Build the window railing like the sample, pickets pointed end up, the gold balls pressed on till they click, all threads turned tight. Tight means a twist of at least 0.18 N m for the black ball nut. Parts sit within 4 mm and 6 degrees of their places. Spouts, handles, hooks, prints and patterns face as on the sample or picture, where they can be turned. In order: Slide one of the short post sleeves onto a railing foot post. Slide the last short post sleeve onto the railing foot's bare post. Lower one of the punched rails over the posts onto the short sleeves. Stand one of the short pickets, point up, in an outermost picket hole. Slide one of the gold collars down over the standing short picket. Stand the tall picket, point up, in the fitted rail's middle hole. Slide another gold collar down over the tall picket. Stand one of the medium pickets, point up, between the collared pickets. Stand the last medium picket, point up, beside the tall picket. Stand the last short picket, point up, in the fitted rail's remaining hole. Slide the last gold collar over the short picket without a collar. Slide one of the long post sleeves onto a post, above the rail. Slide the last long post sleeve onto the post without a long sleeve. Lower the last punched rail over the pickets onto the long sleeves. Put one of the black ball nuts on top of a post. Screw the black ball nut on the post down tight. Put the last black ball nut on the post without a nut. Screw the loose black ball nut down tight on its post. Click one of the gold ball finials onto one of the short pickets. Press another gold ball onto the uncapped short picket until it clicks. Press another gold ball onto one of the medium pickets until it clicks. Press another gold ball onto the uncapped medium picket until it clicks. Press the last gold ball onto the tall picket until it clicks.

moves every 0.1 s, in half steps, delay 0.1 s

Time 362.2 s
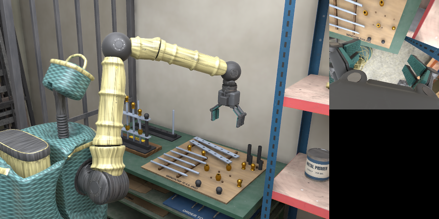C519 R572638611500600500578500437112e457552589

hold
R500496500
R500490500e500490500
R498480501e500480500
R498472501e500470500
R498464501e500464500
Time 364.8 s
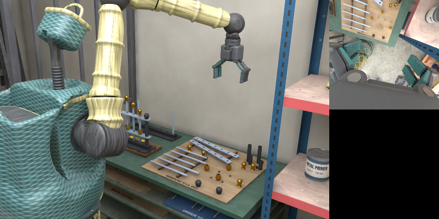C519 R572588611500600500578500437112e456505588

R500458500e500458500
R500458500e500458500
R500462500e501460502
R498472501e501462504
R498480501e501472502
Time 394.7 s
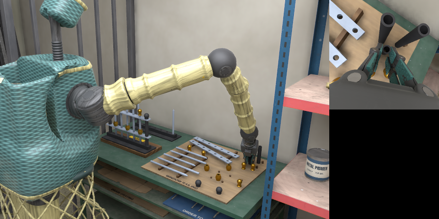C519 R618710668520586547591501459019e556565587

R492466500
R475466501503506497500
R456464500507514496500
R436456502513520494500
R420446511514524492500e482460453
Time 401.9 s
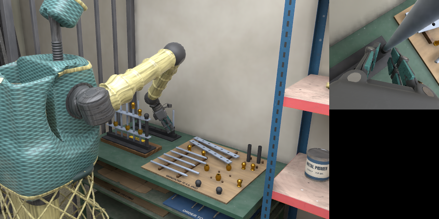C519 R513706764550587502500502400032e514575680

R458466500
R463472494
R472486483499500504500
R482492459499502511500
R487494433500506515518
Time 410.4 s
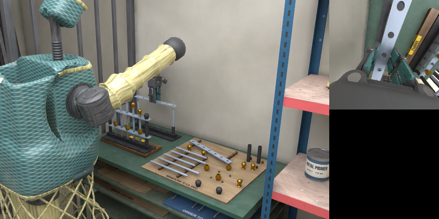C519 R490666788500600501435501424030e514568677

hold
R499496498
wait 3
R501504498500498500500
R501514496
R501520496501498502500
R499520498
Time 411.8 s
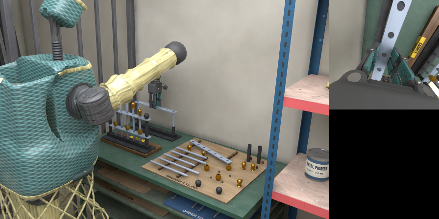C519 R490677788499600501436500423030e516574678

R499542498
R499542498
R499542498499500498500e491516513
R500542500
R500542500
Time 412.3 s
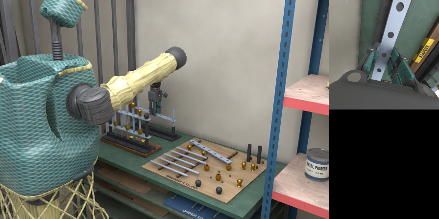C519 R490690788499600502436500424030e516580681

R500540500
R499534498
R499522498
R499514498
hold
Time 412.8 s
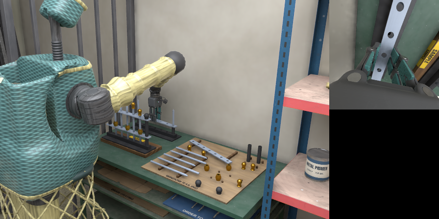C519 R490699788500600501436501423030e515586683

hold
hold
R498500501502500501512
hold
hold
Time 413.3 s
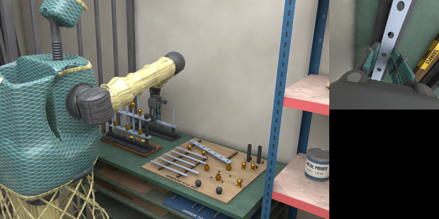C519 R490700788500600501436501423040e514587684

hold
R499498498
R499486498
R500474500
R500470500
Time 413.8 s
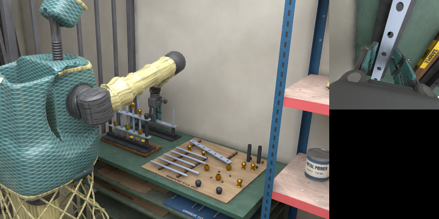C519 R490698788500600502436501423042e515586683

R501472496
R504476478501500504500
R510480455505500509500
R517482429510500512500
R523478408513500515479e580462404
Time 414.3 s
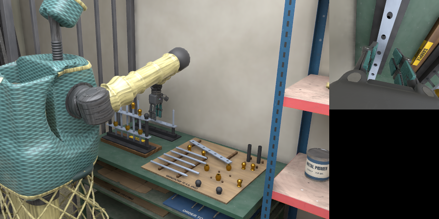C519 R492691778495600506436501423042e524579672

R527478399514500519500e588470387
R529482398514500521500
R536488400514500521500
R544496400517500522500
R551504404517500522500
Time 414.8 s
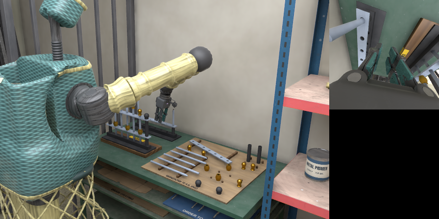C519 R501687751478595521435502424021e547576638

R556510407517500522500
R560518414517500524500
R565522417517500524500
R568524420517500522500
R571526421517500522500e526582366
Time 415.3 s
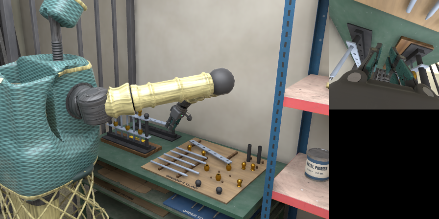C519 R516691729461585535435502424021e561590606

R569526422517500522500
R569526422517500522500
R568526424516500520500
R564524427516500520500
R553520439513500517500
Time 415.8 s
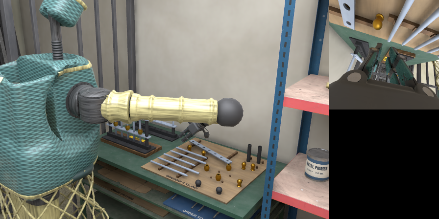C519 R535698707446569548435501424021e564612571

R542516452510500514500
R527508469507498508500
R515506481504498505500
R507502494
hold
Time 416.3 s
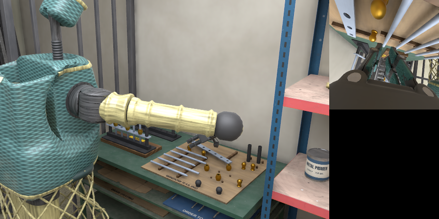C519 R544701696440560552435501424021e561621557

R498500501500500500500
R498500501
R498500501
R496510501
R494524502
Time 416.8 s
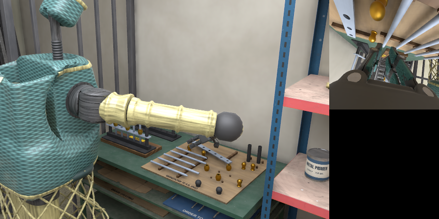C519 R544702696440560552435501424021e561621557

R494538502
R496546501500502500500
R498538501
R500524500
hold
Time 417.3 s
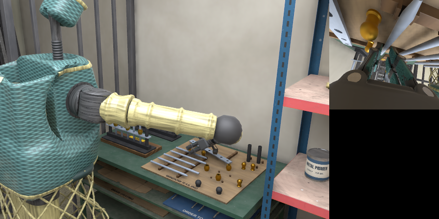C519 R544712697440560553435501424021e561626560

R498502501
R498498501500500500479
hold
hold
hold
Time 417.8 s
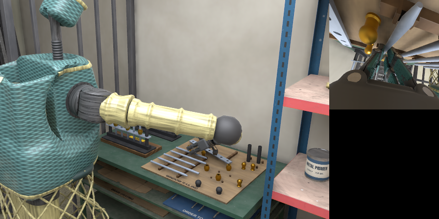C519 R543712697440560553434501424011e561626560

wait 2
R499486498
R500474500
R497466503499498498500
R493466506
R485468519494492493500
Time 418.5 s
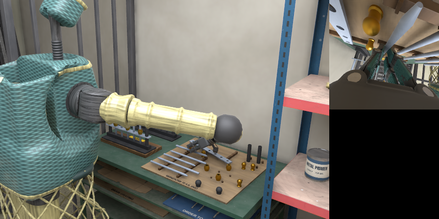C519 R543707697440560552435501424011e561623559

R474468533490486488500
R462462548489478482500
R452456558488474479500
R449452561485474477500
R451454560487474477500
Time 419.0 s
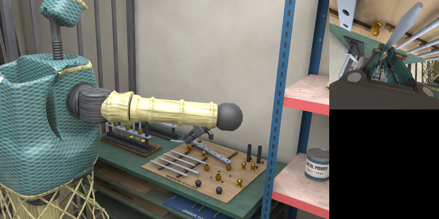C519 R534697709442573536449501414011e564611579

R453456559489474476500e496436603
R453456559490474474500
R453456559492472473500
R451458562493472475500
R451460562495474474500
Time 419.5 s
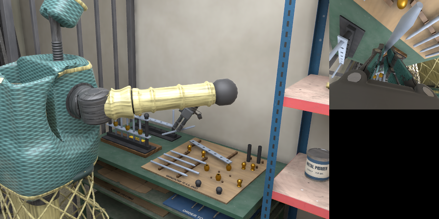C519 R523686723453587516471502404011e562598602

R453462561496474472500
R453462559497474474500
R453462559499474473500
R453464559500474473500
R453464561500474473500
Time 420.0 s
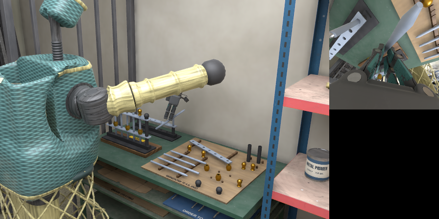C519 R509675742476597502498502400011e551581634

R453466559502474472500
R453468559505474474500
R455472561505474474500
R455474561507474473500
R455478559509474474500
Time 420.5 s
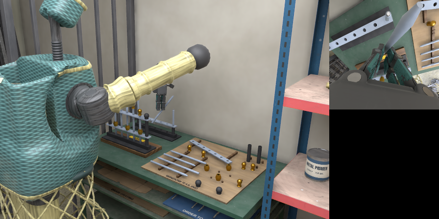C519 R498668757499600501521501402011e539572651

R455482559509474474500
R455486559511474474500
R455490559514474475500
R454496557514472477500
R457500558514472477500
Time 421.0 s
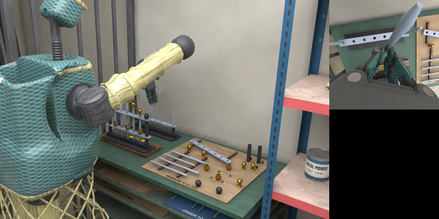C519 R485663774522597512545501410011e523564667

R457504558517472479500
R455510559517474480500
R457516558517474480500
R460518555518474482500
R465518545516478485500
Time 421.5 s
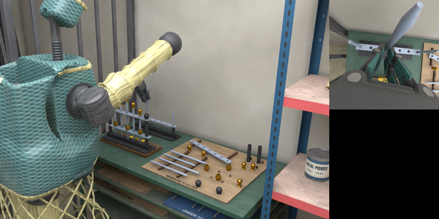C519 R473666791536588532566501425011e508562680

R473518535513482488500
R482514524508488493500
R489508513505494496500
R497502505504496499500
R500500500
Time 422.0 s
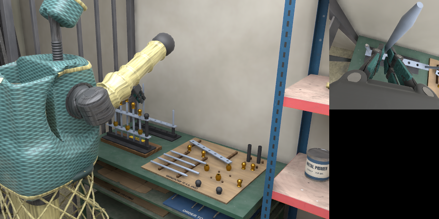C519 R467670800538580546576501435011e501564686

hold
hold
hold
R499508498
R501516498498502501500
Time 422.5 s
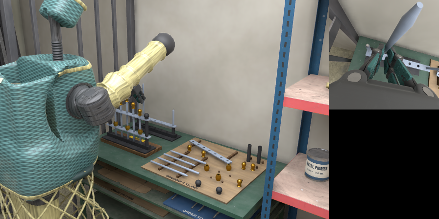C519 R467671800538580547577501436011e501565686

R501522498
R500524500
R498528501
R498534501
R499548498
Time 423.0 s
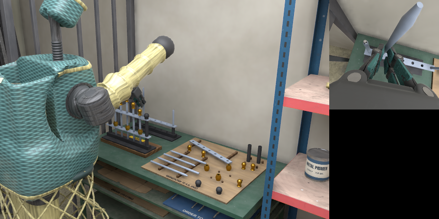C519 R467677800538580546576501435011e501568687

R499560498
R500560500
R498546501
R499532498
R499518498
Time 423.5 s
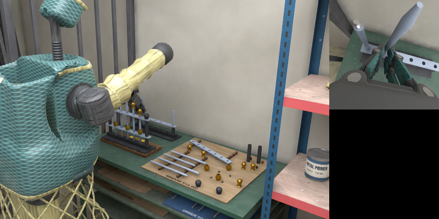C519 R467693800538580546576501435011e500578691

hold
R498500499
hold
hold
R500500500500500500513
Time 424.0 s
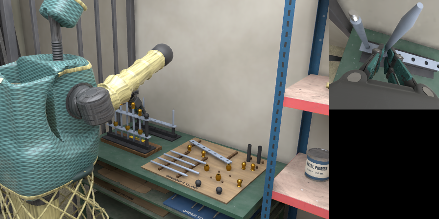C519 R467694800538580546576501435011e500578692

hold
hold
hold
R498498499
R496488495
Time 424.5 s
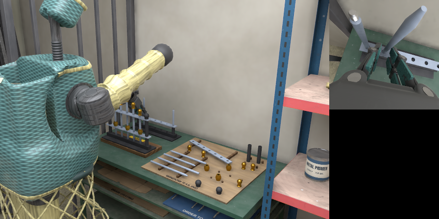C519 R467694800538580546576501435024e500579692

R491474490
R484452480
R479436471
R486430465502500499500
R499432461503500497500
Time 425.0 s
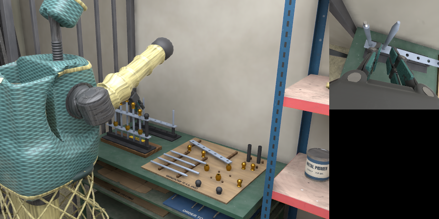C519 R463682795538580546576501435024e500570689

R527438449508498493500e530442454
R554444436512498490500e545444441
R572454431513496488500e550448434
R578462430515496487500e551458433
R578472432517496487500e555468432
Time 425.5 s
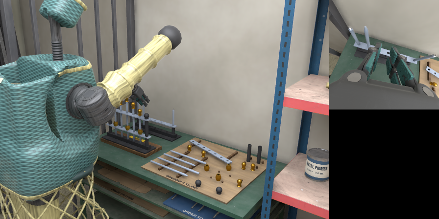C519 R477666777544570557578501438024e512552671

R581478433518496484522e557478431
R582484430518494484500e560490428
R584488430519494486500e565498423
R583494428519492488500e565508423
R579502429518492489500e570518419
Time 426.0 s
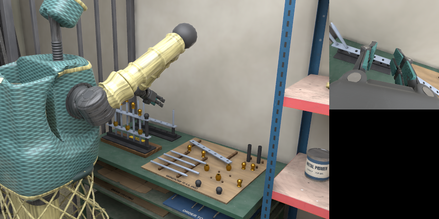C519 R499662757548552571582501443046e529550650

R577508428517492487500e573528414
R576516424518490489500e569536409
R571522423516488491500e568542403
R566526420514488492500e566546398
R562532420510488493500e559548395
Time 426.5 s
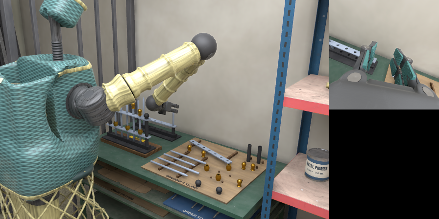C519 R519666736544536582588501452046e548560624

R557538417507486496500
R553542416503486497500
R548546415500486500500
R546546414494486502500e526530380
R543546412490488503500
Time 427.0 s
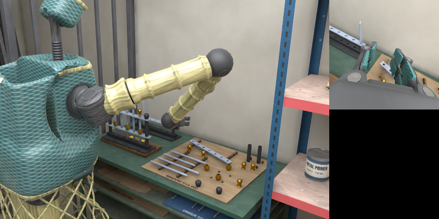C519 R532677715535533588593500463046e557569600

R543544411488488503500
R543542411487488504500
R543540411483490505500
R542538409479490506500
R542538409477490507500e483490405
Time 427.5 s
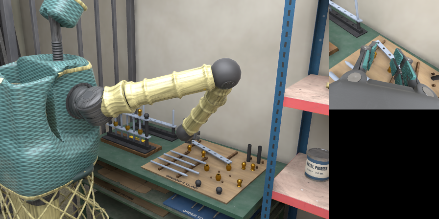C519 R544689690524545586596500473046e558573569

R545536410476492505500
R545534410476492505500
R542532415476492505500
R535528427478494504500
R528522444480496504500
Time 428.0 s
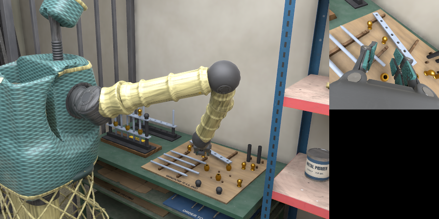C519 R556700663513565575598500482046e551569544

R519516463486496502500
R511508480492498500500
R504502493496500499500
R502498499498500499500
hold
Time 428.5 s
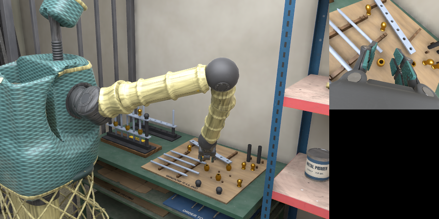C519 R559702657511570571599500484046e550567543

hold
R498500501
hold
R499506502
R499518502
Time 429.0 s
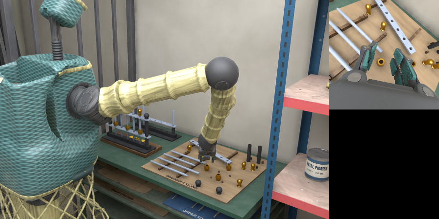C519 R559703657511570570599500484046e550566543

R500532500
R500542500
R500542500
R500532500
R498516501
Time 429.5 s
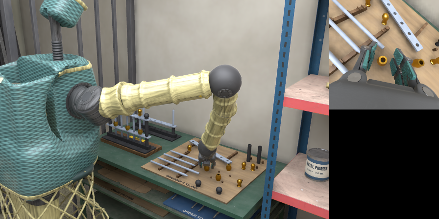C519 R559713657511570570599500484046e554575546

R498504501
hold
R500500500500500500460
R500500500500500500460
R498498501500500500460
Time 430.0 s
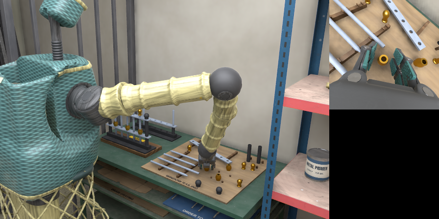C519 R559714657511570570599500484030e554576546

R498498501500500500470
hold
hold
R500484500
R499470502
R494456508
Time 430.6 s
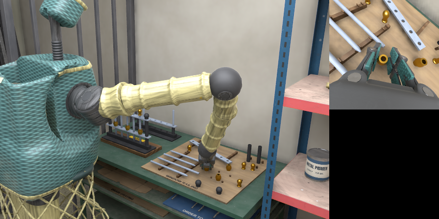C519 R559713657511570570599500484027e554575545

R487446518502498499500
R474440541504496499500
R463440561506494498500
R456442577508492500500
R452442585510490499500e503488539
